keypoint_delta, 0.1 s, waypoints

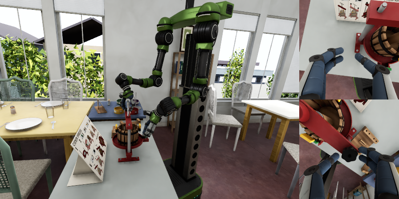R -153 390 1111, -2 100 1, -85 -2 52, 48, tips 0 -33 145, 12 32 147, -12 31 147. L -5 444 827, -47 87 -15, -22 5 97, 27, tips 0 23 145, 12 -22 147, -12 -21 146. Base. Camera 1386, 1 27 96, 100 -5 0

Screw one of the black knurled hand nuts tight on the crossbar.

R500499500496501503503501496t500499500i500500500m500499500 L500500501499500503502499494i500499500m500500500 B500500500
